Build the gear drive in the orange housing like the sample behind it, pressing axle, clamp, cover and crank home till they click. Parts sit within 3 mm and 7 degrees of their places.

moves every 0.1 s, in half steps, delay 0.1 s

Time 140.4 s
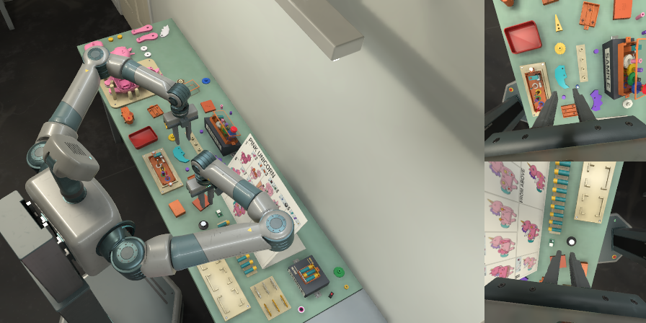C555 R484872462500600501413500452021e536800395 L458874542499600499588501548039e379799573

R590486400 L637510499
R590486400 L635510499
R590486400 L635510501e618514439
R590486400 L635508501
R590484400e467514363 L635508501
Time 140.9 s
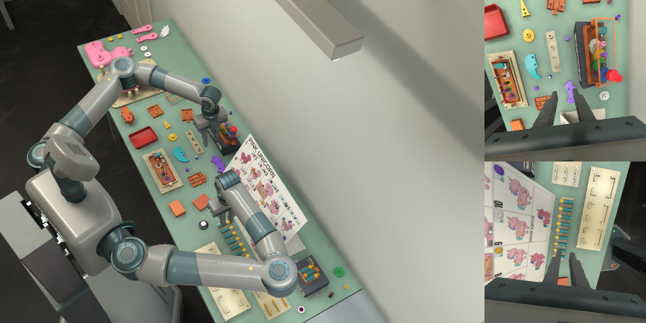C555 R501870444500600501413500451021e536802369 L484876542499600499588501548039e399802565

R590484400e462516369 L635508501
R586486404e459518384 L629510502
R579488411e459516402 L619510503
R572488420 L609514502
R563488429 L583542501
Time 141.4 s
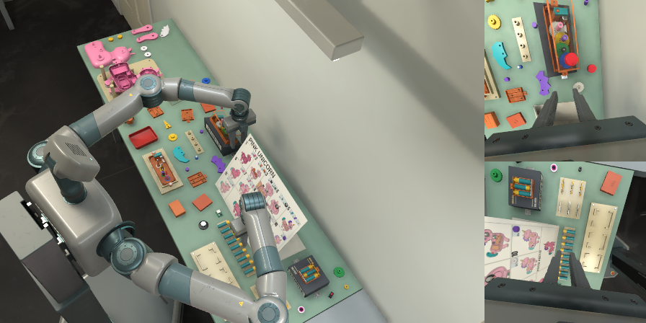C555 R522867422500600501413500451021e526807338 L514879542499600499588501548039e428808542

R554488438 L557574502
R535492456 L528592503
L511586505
L502560504
L496532502
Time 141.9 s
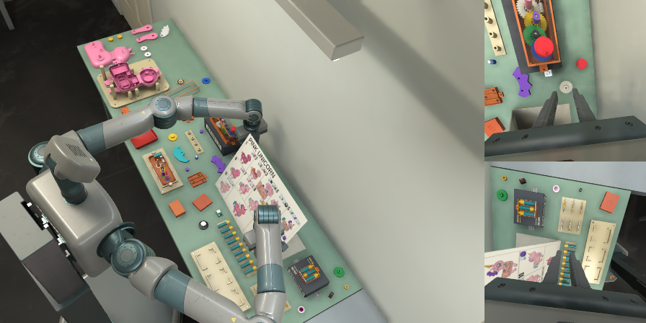C555 R529866414500600500413500451021e522809330 L522894542500600499588501548039e437819531

L496512500
hold
hold
R498498500 L496498500
hold
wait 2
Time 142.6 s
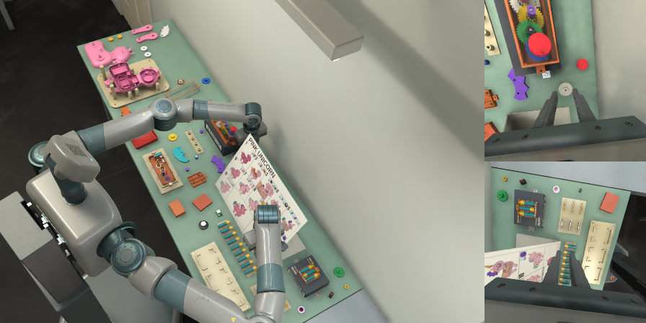C555 R529866414500600500413500452021e522809330 L522896542500600500588500548039e437820531

hold
R496496502 L494496499e507492491
R494496505 L492496499e504492496
Le504496496
hold
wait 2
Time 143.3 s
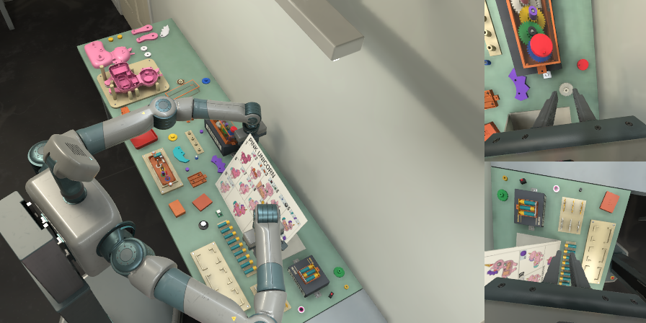C555 R529866414500600500413500452021e523808330 L521896542500600500588500548039e437819531

L496512502500500500488
L496526504
L496536504
L498536502
L496524502
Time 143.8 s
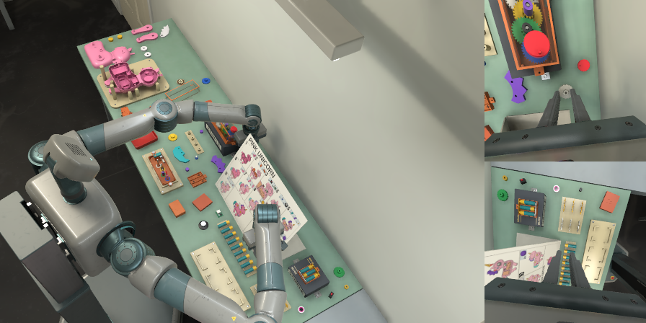C555 R529866414500600500413500452021e523808330 L522901543500600500588500548027e438822530

hold
hold
L496498498500500500473
hold
hold
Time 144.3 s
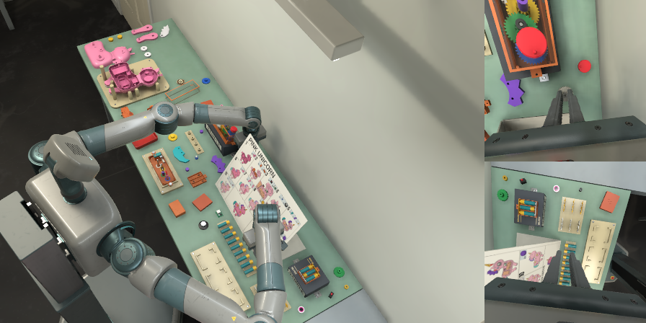C555 R529866414500600500413500452021e523808330 L522903543500600500588500548013e438824529

hold
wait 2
L496462498
L494424499
L488386499
L477378496e477426531
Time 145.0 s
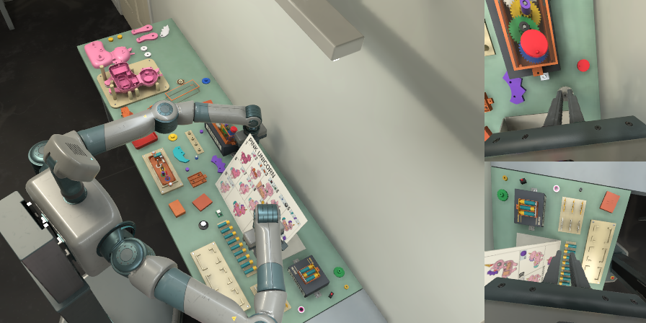C555 R529866415500600500413500452021e523808330 L522896543500600500588500548013e437818531

L453402491
L428440486500500500500
L408470482
L387486478
L370492474e403480591
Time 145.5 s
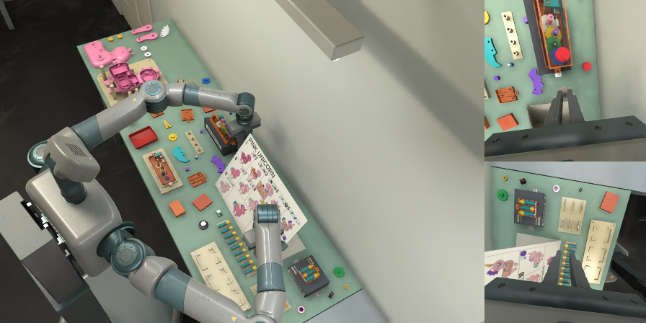C555 R529866414500600500413500452021e523808330 L510881541501600501588499548013e422807548

L360494471e397480586
L356494469e400484575
L354496472e399486567
L356496473
L355496476
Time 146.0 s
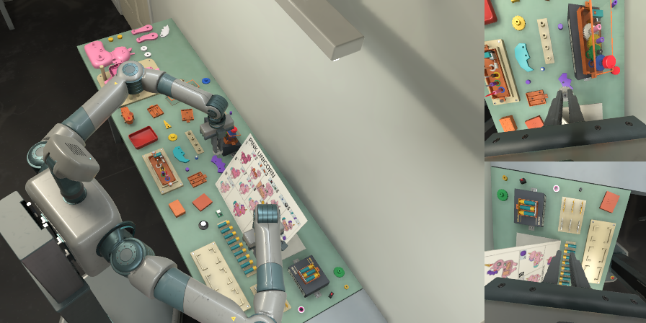C555 R529866414500600500413500452021e523808330 L482880535501600501588498548013e400802564

L355498478
L355496482
L356496485e394492540
L354496490e393494534
L354498494e387494530
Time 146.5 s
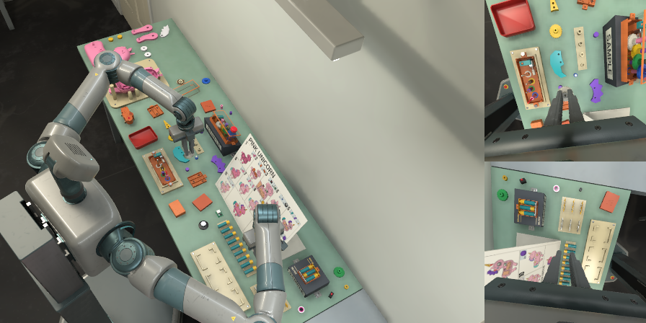C555 R529866414500600500413500452021e523808330 L453879530501600501588499548013e377801574

L355502496
L365510497
L399532497
L437548499
L470546499
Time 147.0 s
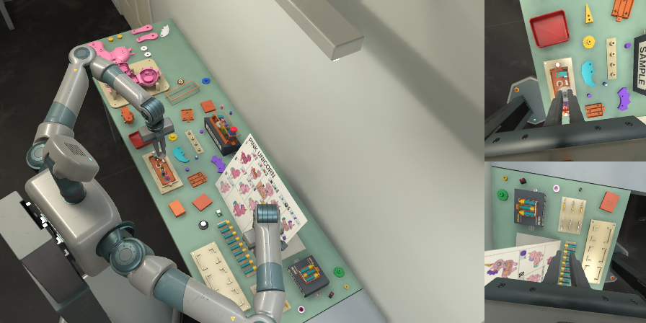C555 R529866414500600500413500452021e523808330 L427882529501600500588499548013e357803578

L488528499
L496514498
hold
L498504500
hold
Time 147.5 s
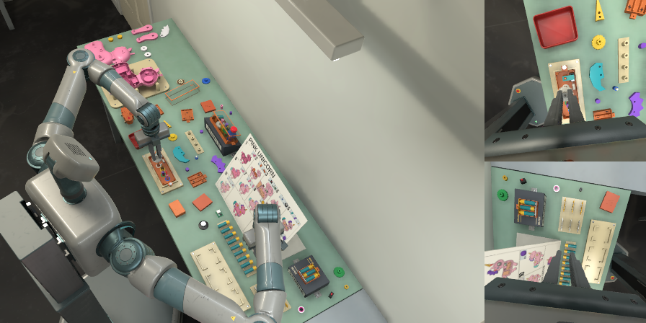C555 R529866414500600500413500452021e523808330 L425887529500600500588500548013e356806578

hold
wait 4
L500500500
hold
hold
hold
